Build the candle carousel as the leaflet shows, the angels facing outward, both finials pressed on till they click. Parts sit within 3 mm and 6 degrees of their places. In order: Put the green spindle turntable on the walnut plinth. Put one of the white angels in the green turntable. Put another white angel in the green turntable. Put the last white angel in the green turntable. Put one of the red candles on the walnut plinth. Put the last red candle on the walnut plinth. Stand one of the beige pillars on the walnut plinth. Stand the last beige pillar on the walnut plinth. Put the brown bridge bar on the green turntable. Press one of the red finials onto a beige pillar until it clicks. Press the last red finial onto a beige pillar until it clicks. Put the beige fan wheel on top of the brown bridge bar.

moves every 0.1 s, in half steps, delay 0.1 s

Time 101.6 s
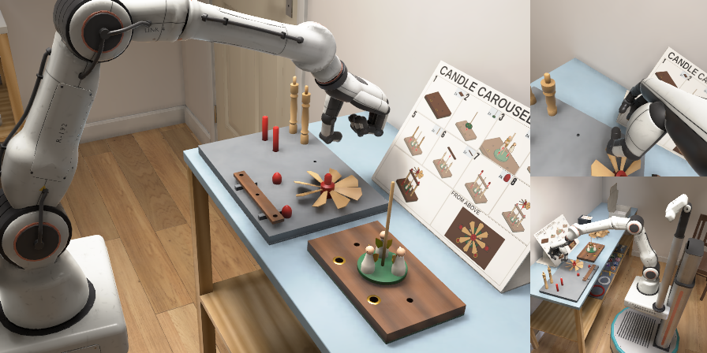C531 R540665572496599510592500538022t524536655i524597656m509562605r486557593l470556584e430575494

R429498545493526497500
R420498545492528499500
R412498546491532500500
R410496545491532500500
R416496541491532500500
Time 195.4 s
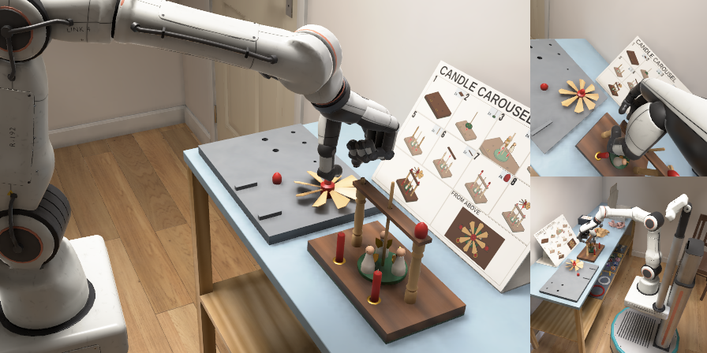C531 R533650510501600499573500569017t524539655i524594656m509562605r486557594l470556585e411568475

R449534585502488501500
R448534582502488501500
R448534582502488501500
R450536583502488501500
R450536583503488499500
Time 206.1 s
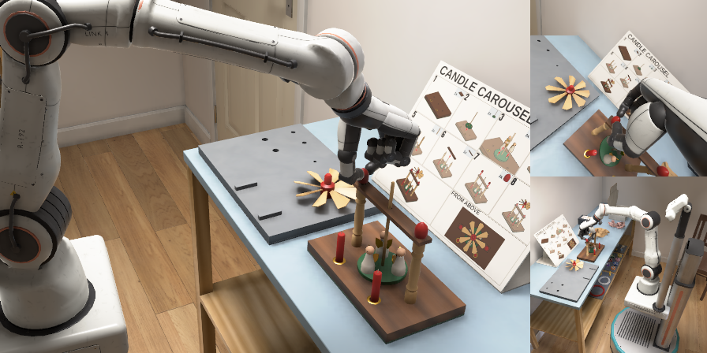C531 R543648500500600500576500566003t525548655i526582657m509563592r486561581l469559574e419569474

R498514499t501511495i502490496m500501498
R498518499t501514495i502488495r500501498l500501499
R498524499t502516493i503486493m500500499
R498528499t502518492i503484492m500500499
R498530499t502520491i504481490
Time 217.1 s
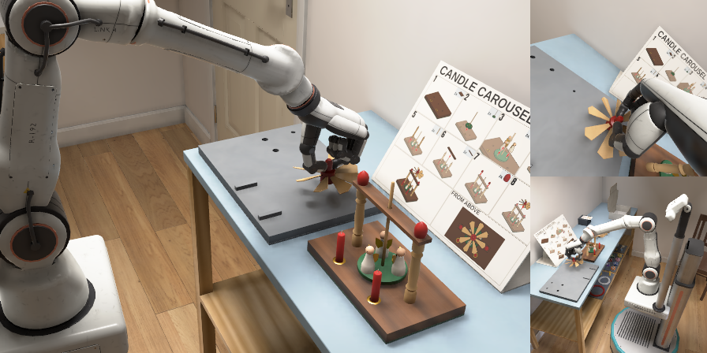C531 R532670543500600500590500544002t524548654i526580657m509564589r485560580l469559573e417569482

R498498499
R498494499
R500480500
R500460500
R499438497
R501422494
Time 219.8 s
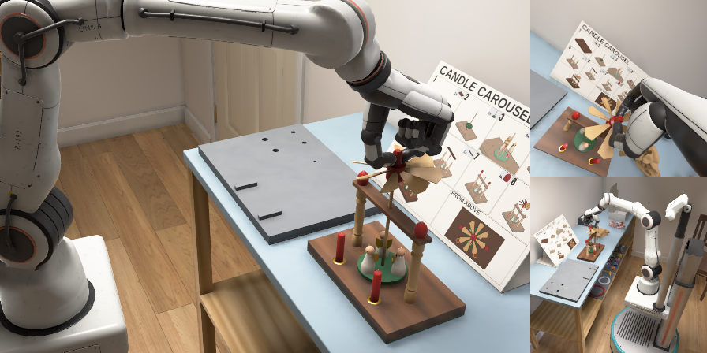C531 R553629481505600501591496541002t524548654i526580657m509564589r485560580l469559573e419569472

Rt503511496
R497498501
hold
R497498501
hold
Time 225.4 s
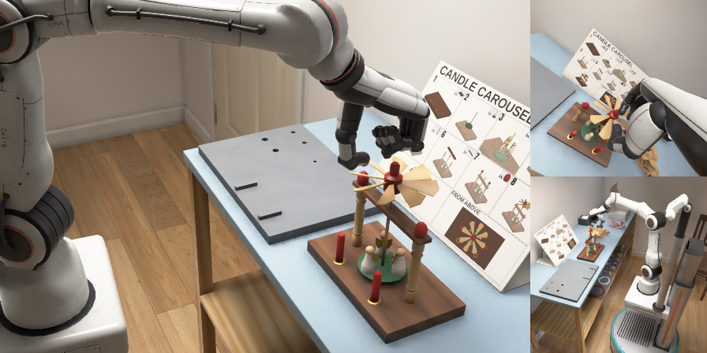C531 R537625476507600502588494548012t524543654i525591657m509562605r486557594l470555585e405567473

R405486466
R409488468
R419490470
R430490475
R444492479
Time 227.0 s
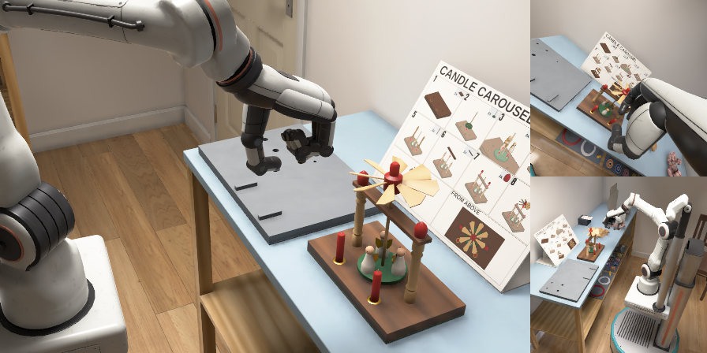C531 R508621465506600501588495548012t524543654i525591657m509562605r486557594l470555585e382569481

hold
hold
hold
hold
hold
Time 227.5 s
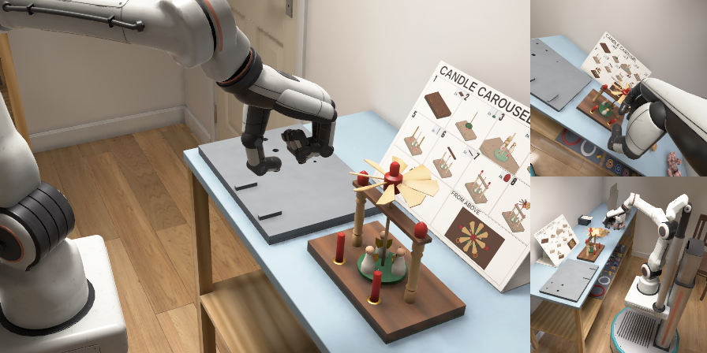C531 R508621465506600501588494548012t524543654i525591657m509562605r486557594l470555585e382569481

hold
hold
hold
hold
hold
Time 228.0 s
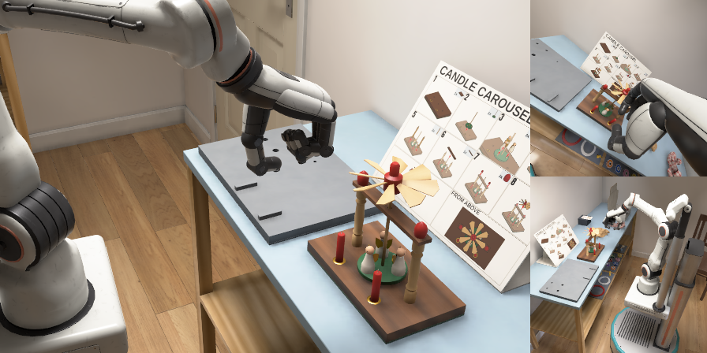C531 R508621465506600501588494548012t524543654i525591657m509562605r486557594l470555585e382569481

done
